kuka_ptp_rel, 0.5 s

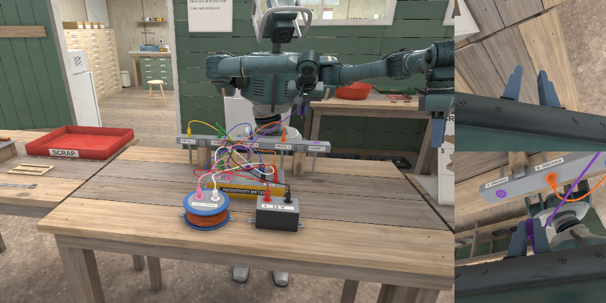R joints 103 -2 -87 75 -46 98 87, 319 102 259, -53 5 -85, -8 -100 0, 12. L joints 111 40 -103 50 -87 97 63, 599 412 272, 9 14 -99, 82 -57 -1, 26. Torso joints 418. Base. Camera 1355 -17 539, -91 -13 -40, -15 99 0

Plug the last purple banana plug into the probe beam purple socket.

R: PTP_REL {A1 -1.81, A2 -5.56, A3 -0.60, A4 -5.60, A5 0.24, A6 1.14, A7 -2.21}
R: GRIP(0.0)
